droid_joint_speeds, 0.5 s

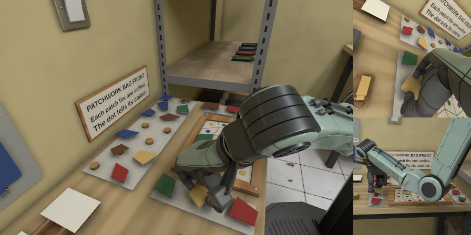R joints -27 14 100 -33 -104 64, 567 139 16, -8 3 -100, 66 -75 -8, 21, tips 22 27 129, 23 83 130, 8 52 82, -13 49 73. Torso joints 690. Base. Camera 606 403 384, 2 -85 -53, -100 1 -4

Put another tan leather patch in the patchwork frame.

[0.10, -0.39, 0.58, 0.14, 0.11, -0.55, 0.95, 0.000, 0.000, 0.000, 0.000, 0.000, 0.000, 0.000, 0.002, -0.008, 0.000, 0.004, -0.009, 0.000, 0.000, 0.000, 0.000]
